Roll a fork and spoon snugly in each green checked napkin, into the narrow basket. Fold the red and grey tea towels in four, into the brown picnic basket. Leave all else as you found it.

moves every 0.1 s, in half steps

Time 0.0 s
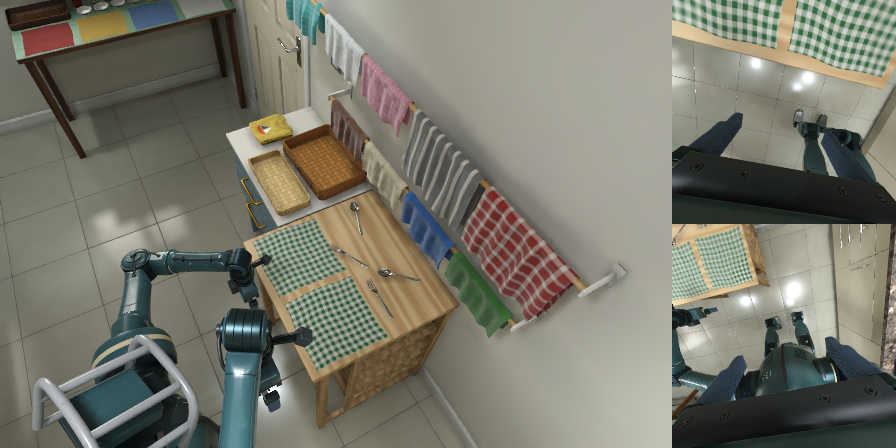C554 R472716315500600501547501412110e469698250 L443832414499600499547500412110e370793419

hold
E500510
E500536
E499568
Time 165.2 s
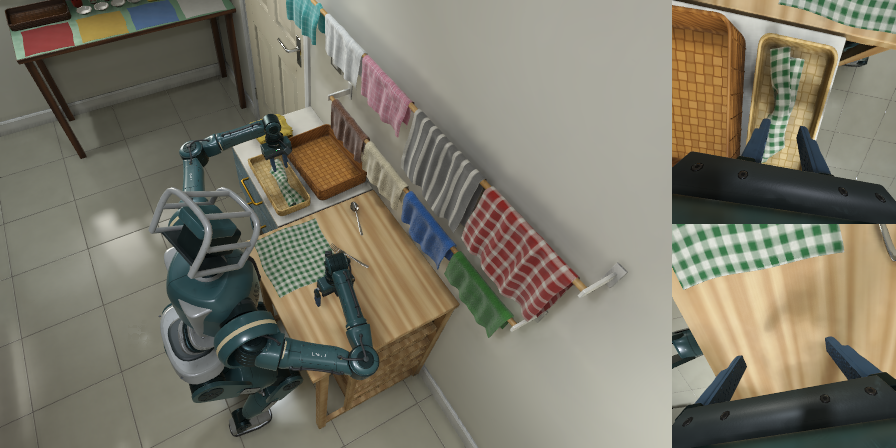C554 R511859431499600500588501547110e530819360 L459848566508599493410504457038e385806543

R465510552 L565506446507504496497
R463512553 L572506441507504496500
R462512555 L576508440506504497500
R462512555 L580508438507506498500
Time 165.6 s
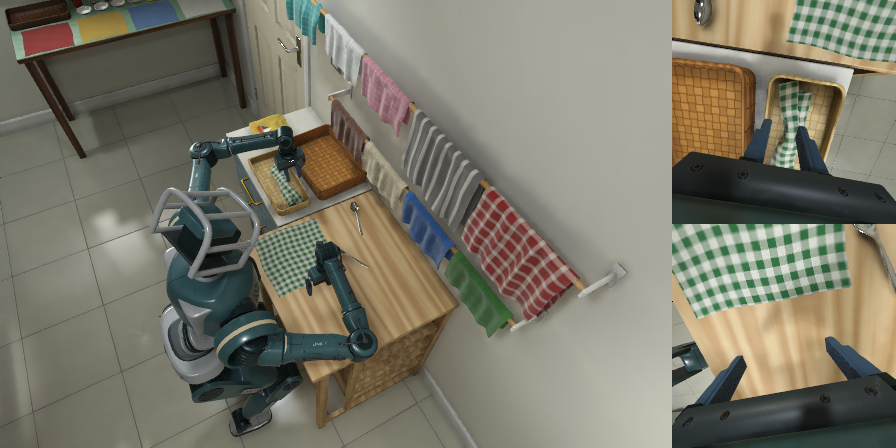C554 R503861442499600500588501547110e529821374 L473850554510599498409509460035e394807544

R463512553 L580510438507506498500
R466514550e495504534 L578510441506504497500e566484497
R469514545e487504548 L576510446507504496500
R474512536 L572508453507506496500
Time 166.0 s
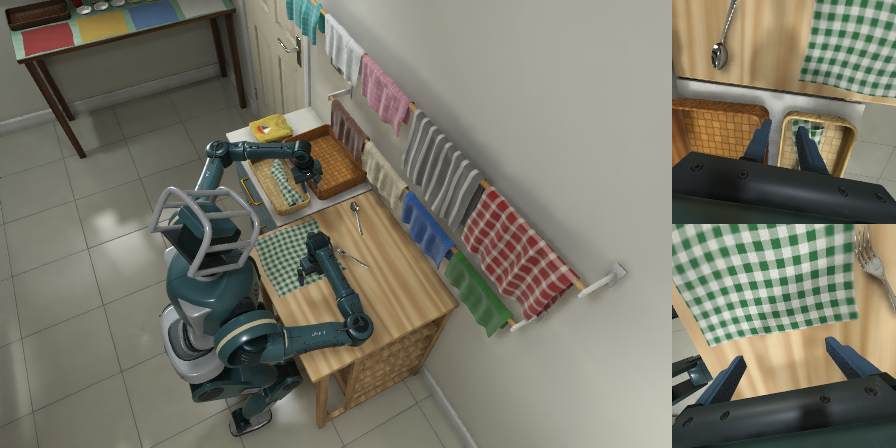C554 R496864453499600500588501547110e526822386 L490852541512599503408512464035e409805544

R478516532 L571516457504508498500
R482516527 L575518461501510499497
R482522522 L582526462501510499500e580504477
R482524522 L587532464501510499500e584506469
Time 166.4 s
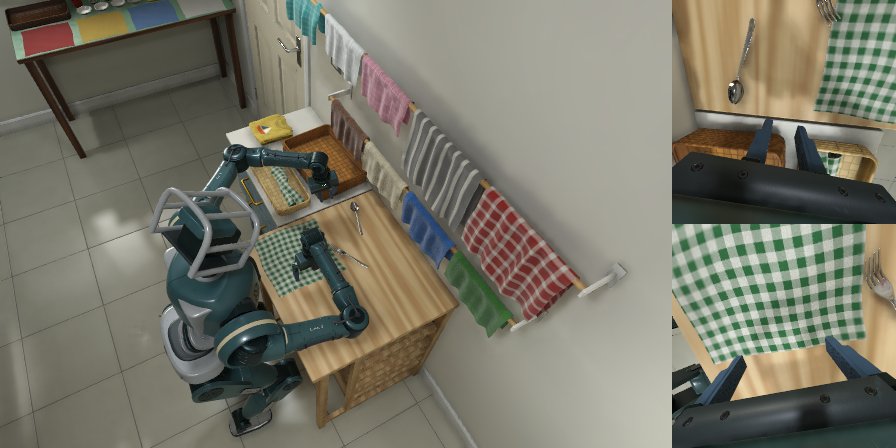C554 R492868459499600500588501547110e524824393 L506856532513599504405514470032e425807540

R484526520 L590534466500512500500e585508462
R485526519 L588538468500512500500
R488524516 L581536472501512499500
R489522514 L573534475501512499500
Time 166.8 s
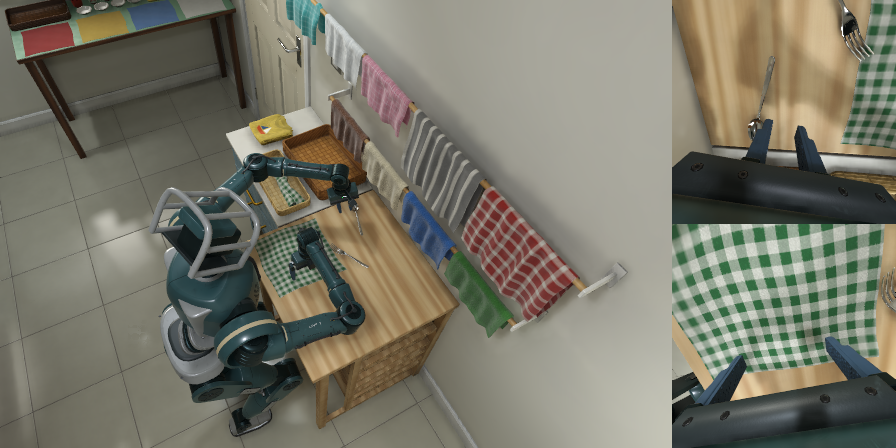C554 R489873463499600500588501547110e521827397 L525864525513599503403514479032e443809531

R490516510 L555526483501510499500
R493512507 L538518489500510500500
R497506503 L520508497500508500500
hold
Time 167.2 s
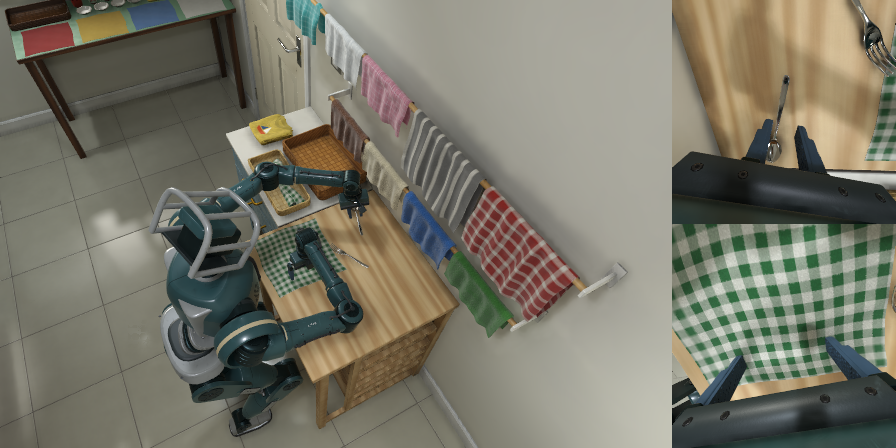C554 R487876465499600500588501547110e520828398 L533868523513599502402513485032e451811524

R500500500
L500500500
hold
R500502500
R500506500
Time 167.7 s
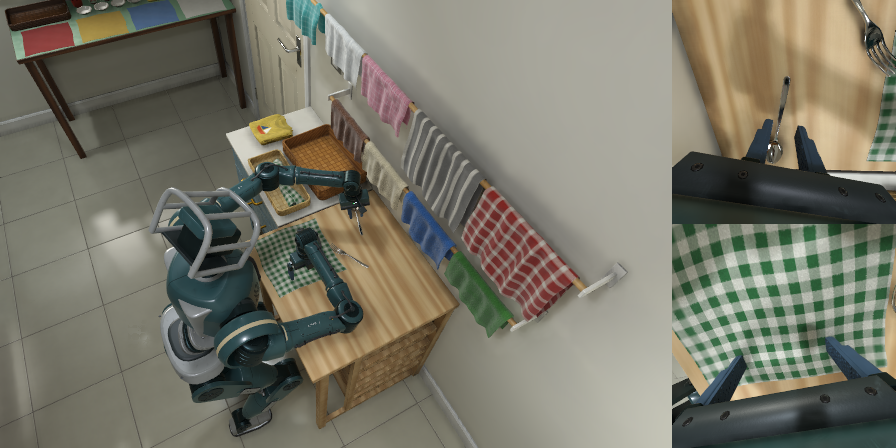C554 R487876465499600500588501547110e520828398 L534868523514599502402514486032e451811524

R500508500
R500508500
R500508500
R500510500
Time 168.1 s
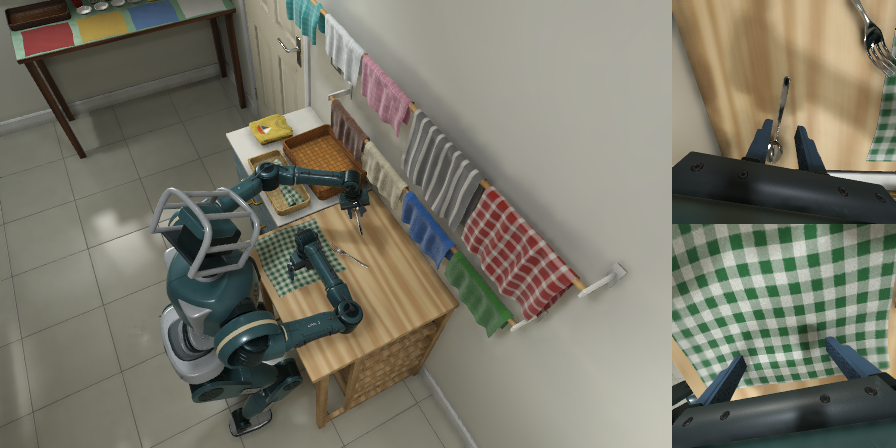C554 R487877465499600500588500547110e520829398 L534868523514599502402514486032e451811524

hold
hold
R501508496 L500502503500498500500
R503508491 L500504503500496500500
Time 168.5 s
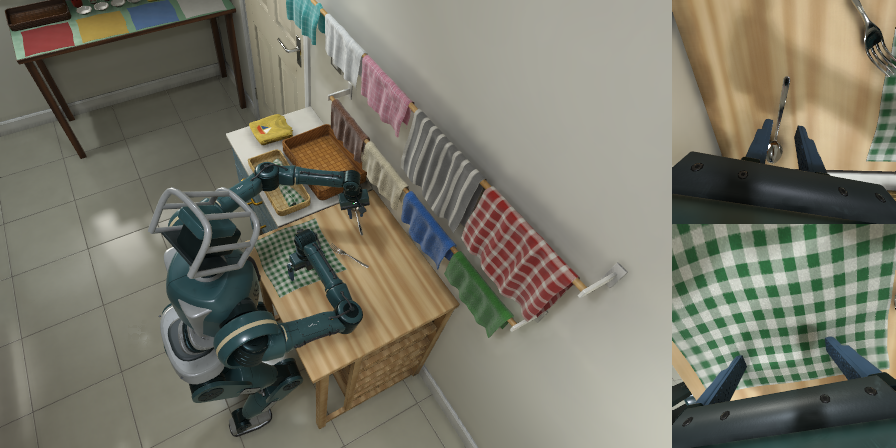C554 R487878465500600501588499547110e520829398 L534868523514599502402514485032e451811524

R505508486 L499504504500496500500
R506506479 L499506504500496500500
R509506476 L500506506500496500500
R511504474 L502508504500496500500
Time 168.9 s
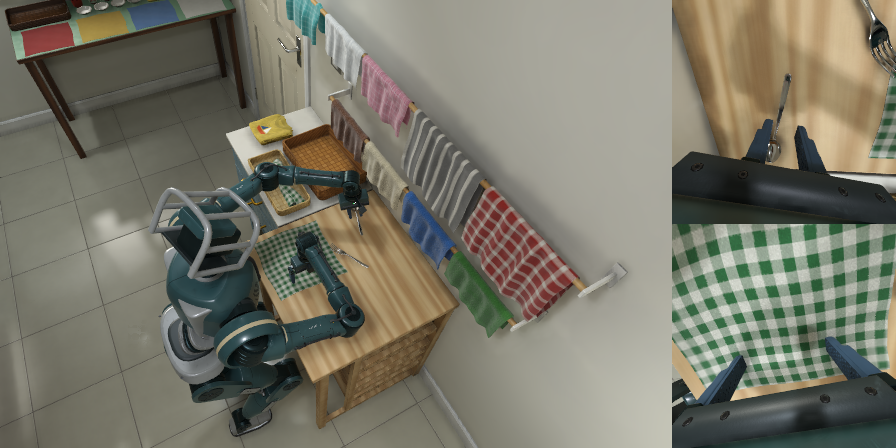C554 R489878462500600501588499547110e522829395 L533869524514599503403514482032e451812524

R512504473 L501506501
R513504471 L501506501500498500497
R516506468 L501504501
R517506464 L501506501
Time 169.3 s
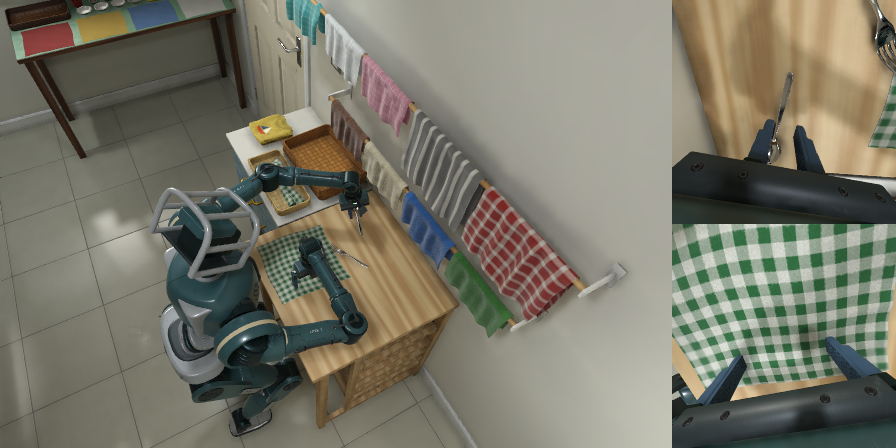C554 R491878456500600501588500547110e524829389 L534870524514599503403514481029e451812524

R519506460 L501506501
R520506458 L503506500
R523506456 L503504500
R523506453 L503504500
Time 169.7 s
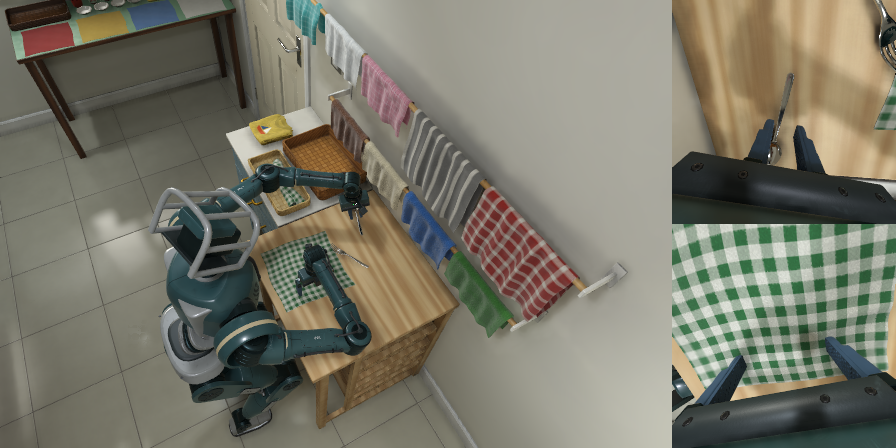C554 R496878448500600501588499547110e526829380 L534871524514599503403514481029e452813523

R526506450 L501506501
R525506447 L503506500
R527506446 L503506500
R528506444 L503504500
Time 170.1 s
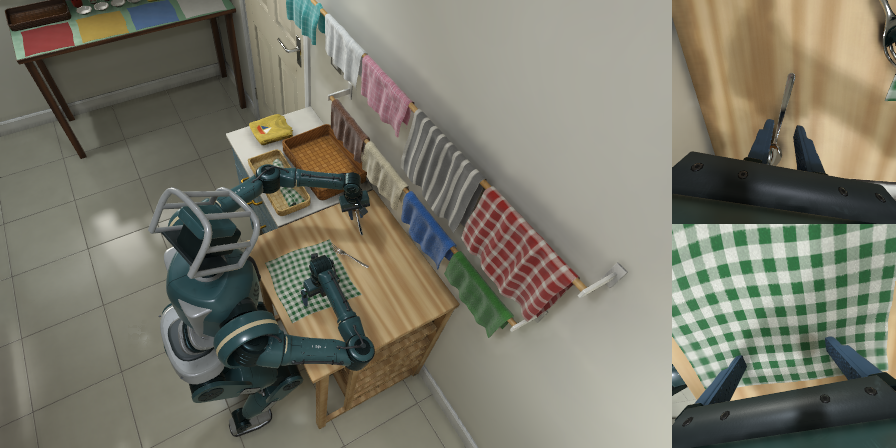C554 R501878438500600501588499547110e528828368 L534872524514599503403514481029e452814523

R528506444e501488441 L501506501
R530506443 L503506500500500500497
R530506443 L503506500500500500497
R531506441 L503506500
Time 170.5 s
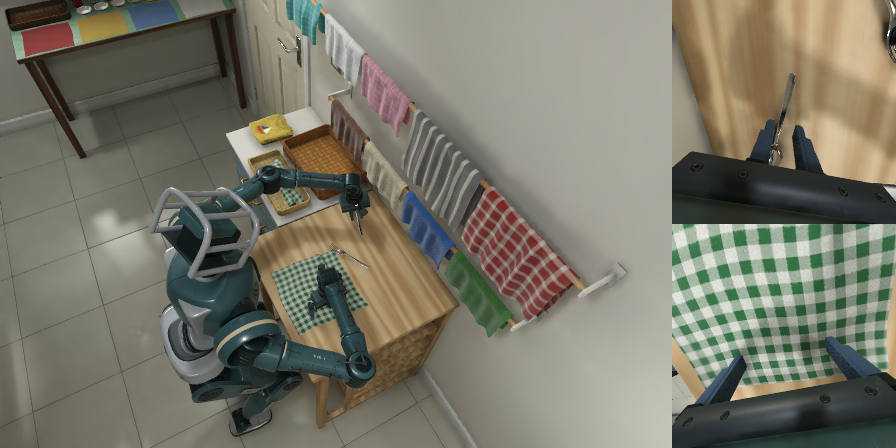C554 R507878427500600501588499547110e528826355 L535873524514599503403514481026e452814522

R530506443
R530506443 L503506500
R527506443 L503506500
R527506443 L501506499
